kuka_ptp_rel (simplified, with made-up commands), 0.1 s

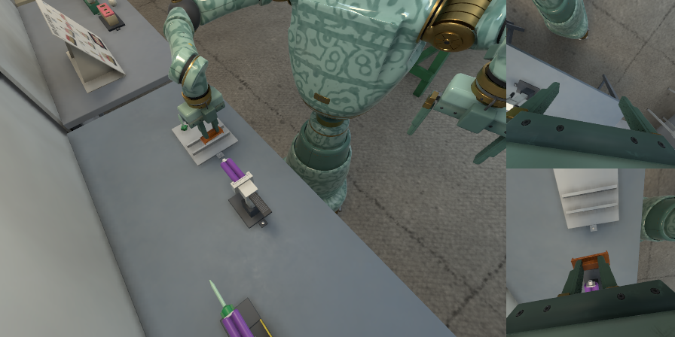R joints 87 35 -80 91 -135 118 118, 507 -175 192, -1 1 -100, -98 20 1, 27. L joints 157 70 -132 124 154 -117 87, 338 334 338, 0 0 -100, 0 100 0, 110. Torso joints 385. Base. Camera 773 239 736, -37 -36 -85, -61 79 -7

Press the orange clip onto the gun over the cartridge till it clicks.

R: PTP_REL {A1 0.62, A2 -4.80, A3 -0.12, A4 -4.93, A5 -0.33, A6 0.10, A7 1.06}
R: GRIP(0.0)
